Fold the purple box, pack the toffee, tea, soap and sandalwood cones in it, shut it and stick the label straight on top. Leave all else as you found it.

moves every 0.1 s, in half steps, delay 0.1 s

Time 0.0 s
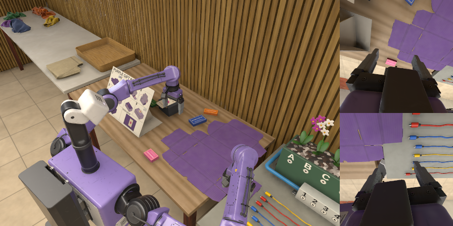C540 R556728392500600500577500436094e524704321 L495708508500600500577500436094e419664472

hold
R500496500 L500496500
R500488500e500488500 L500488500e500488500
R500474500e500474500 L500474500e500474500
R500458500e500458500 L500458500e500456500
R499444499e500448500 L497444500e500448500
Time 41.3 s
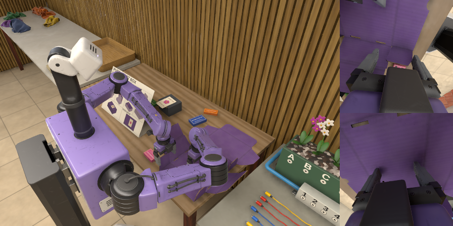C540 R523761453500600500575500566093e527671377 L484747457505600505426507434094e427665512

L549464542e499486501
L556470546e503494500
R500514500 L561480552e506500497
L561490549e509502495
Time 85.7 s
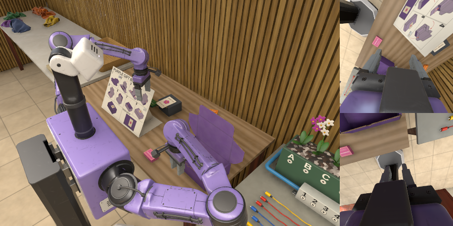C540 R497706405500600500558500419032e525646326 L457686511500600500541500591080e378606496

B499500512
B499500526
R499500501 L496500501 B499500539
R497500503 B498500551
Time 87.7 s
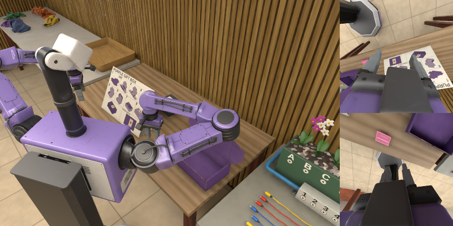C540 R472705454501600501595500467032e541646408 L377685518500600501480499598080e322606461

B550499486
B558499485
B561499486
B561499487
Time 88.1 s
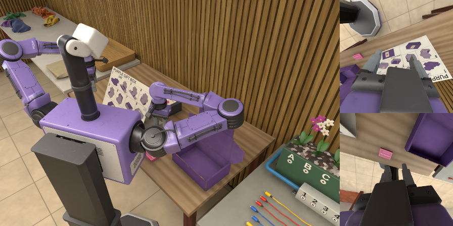C540 R481706472500600500593500464032e547646420 L389686539500600500484500599080e330606480

B557499487
B549499489
B539499492
B526500495
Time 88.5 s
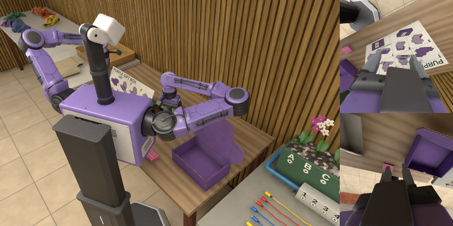C540 R493706493500600500592500460032e558646440 L404686564499600500488500599080e344606510

B512500499
B501500496
B498500489
B497500478
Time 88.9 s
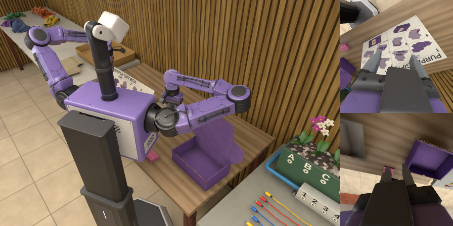C540 R494706494500600500591500459032e559646442 L406686566500600500489500599080e346606513

L504500501 B496500468
R506502503 B495500459
B495500451
R500498494 L501498496 B494500444
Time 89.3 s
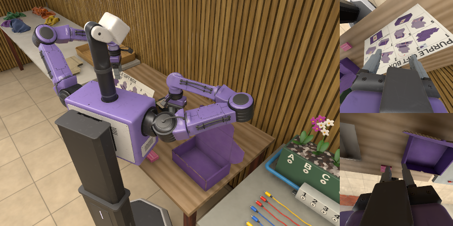C540 R499706486500600500587500450032e558646428 L419686566500600500499500600080e352606518

B493500437
B492500431
B492500426
B491500422
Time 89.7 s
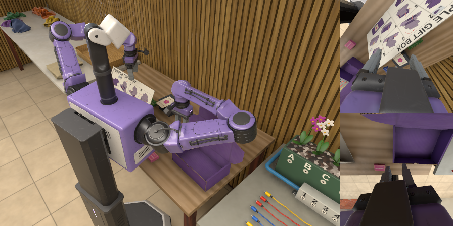C540 R505706467500600500576500435032e553646402 L442686562500600500518500598080e367606528

L500500500500502500500 B491500419
B491500417
B491500417
L500500500 B491500418
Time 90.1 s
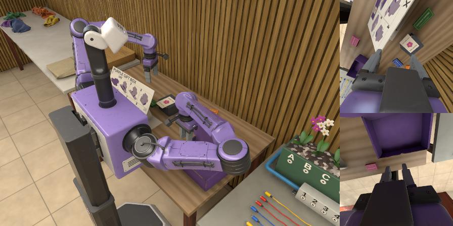C540 R508706444500600500558500418032e539646369 L470686551500600500542500591080e388606536

R500500500 B491500420
B491500422
B492500427
B493500432
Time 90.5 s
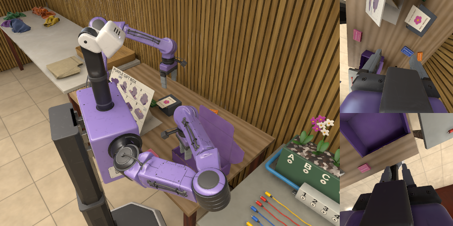C540 R506706422500600500537500407032e518646341 L493686535500600500562500578080e410606539

B493500439
B493500446
L499500501 B495500454
B496500463
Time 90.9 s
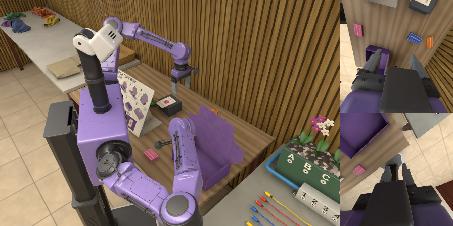C540 R500706405500600500520500402032e497646323 L507686519500600500575500566080e428606537

R501500501 L500500503 B497500473
B498500483
R501500504 L499500504500498500500 B499500492
hold
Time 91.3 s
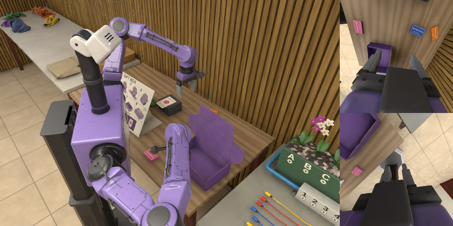C540 R497706399500600500513500401032e486646316 L513686512500600501580500561080e436606536

hold
hold
hold
L505516523e504496493
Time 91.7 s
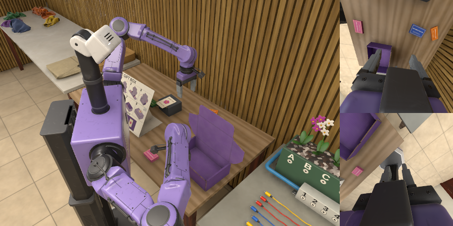C540 R497706399500600500513500401032e486646316 L513686512500600500579500561080e436606536

L513534548e512492486
L522558584e526492481
L529574611e537508498
L533584629e542530521
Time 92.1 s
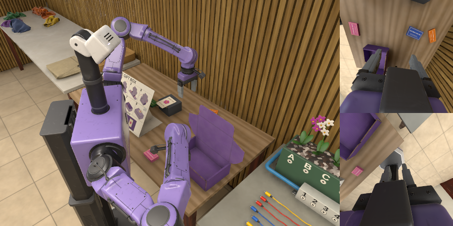C540 R497706399500600500513500401032e486646316 L515692520500600500579500561080e438605534

L533590638e542550543
L524592643e536564554
L513594646e526568559
L494592647e510570560
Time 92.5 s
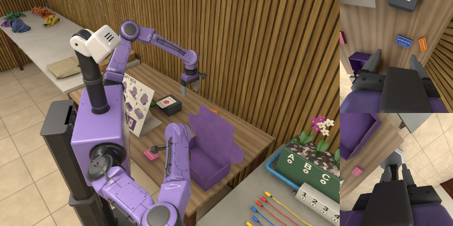C540 R497706399500600500513500401032e486646316 L520708545499600500579501561080e446614541

L476590645e496570559
R499500499 L458586643e480568558
L441582640e469566555
L425578636e455562551
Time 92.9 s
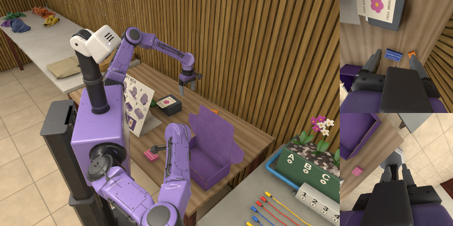C540 R497706399500600500513500401032e486646316 L516720565500600500579500561080e445623548

L410572628e445558547
L392566612
L374560591500500500500e435516521
L356550564e448478498
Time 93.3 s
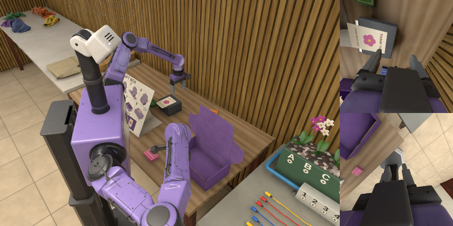C540 R497706399500600500513500401032e486646316 L499732587500600500579500561080e434633557

L342538541e464446477
L337524521e477428464
L339516508e485430459
L360510501e494442465
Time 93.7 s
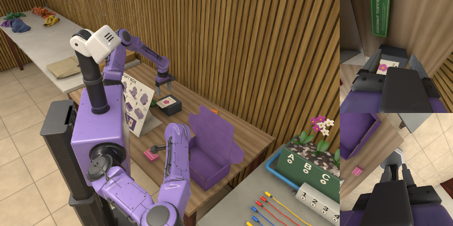C540 R497706399500600500513500401032e486646316 L474738592500600500579500561080e429624553

L390508501e498460472
L431504500e500476483
Le503490492
hold
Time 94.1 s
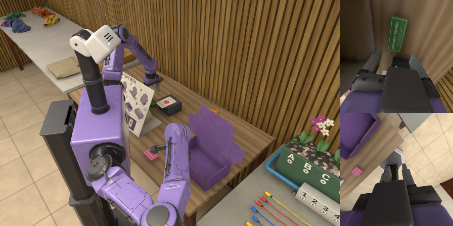C540 R497706399500600500513500401032e486646316 L461739592500600500579500561080e429619550

hold
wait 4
L499498501
hold
hold
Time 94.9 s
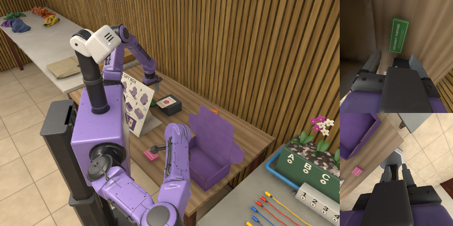C540 R497706399500600500513500401032e486646316 L460739592500600500579500561080e429619549

hold
L491528508e513516510
L483556519e526536522
L475586526500502500500e538556533
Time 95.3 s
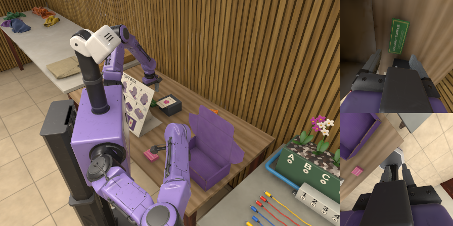C540 R497706399500600500513500401032e486646316 L459741593500600500579500561080e429619549

L474598531e533570537
L480596522e523570536
L486582514
L493552507
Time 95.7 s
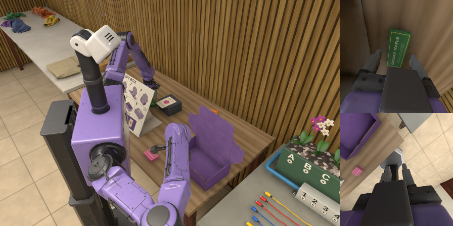C540 R497706399500600500513500401032e486646316 L456756597500600499579501561080e434629555

L497526503
hold
L500502500500500500469
hold
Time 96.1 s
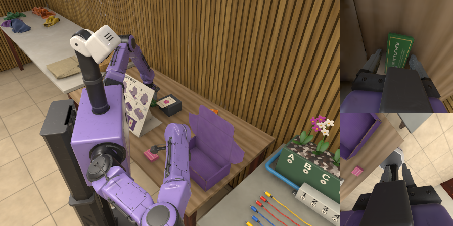C540 R497706399500600500513500401032e486646316 L455760598500600500579500561080e435634558

hold
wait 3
L503472500
L510442504500502500500
L541414519500510500500
